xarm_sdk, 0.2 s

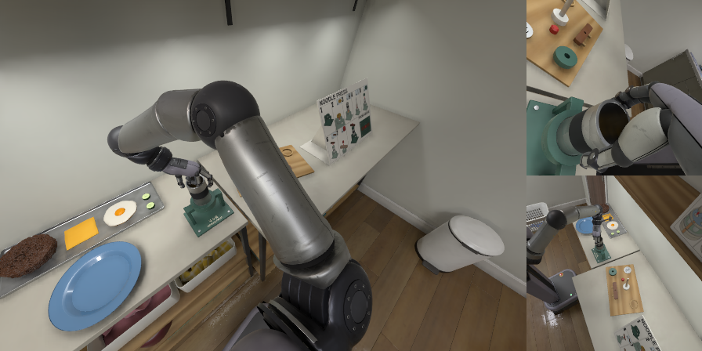R 487 -186 176, 0 0 -100, -66 -75 0, 68, tips 13 -1 104, 20 80 106, 5 79 106, -8 34 51. Base. Head -49 47. Camera 104 -61 586, 45 -51 -73, -75 -66 0
arm.set_servo_cartesian([486.7, -186.3, 176.1, 179.8, 0.1, -41.1])
arm.set_gripper_position(717)
arm.move_thumb(12.7, -1.0, 104.5)
arm.move_index(19.5, 80.1, 105.6)
arm.move_middle(4.8, 79.1, 105.8)
arm.move_ring(-8.1, 34.4, 51.0)
base.move(0.0, 0.0, 0.0)
head.move(-48.8, 47.0)

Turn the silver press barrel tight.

arm.set_servo_cartesian([486.5, -187.0, 176.2, 179.8, 0.2, -30.1])
arm.set_gripper_position(718)
arm.move_thumb(12.6, -0.7, 104.5)
arm.move_index(19.6, 79.9, 105.5)
arm.move_middle(4.7, 80.0, 105.8)
arm.move_ring(-8.1, 34.1, 53.9)
base.move(-0.1, 0.0, 0.0)
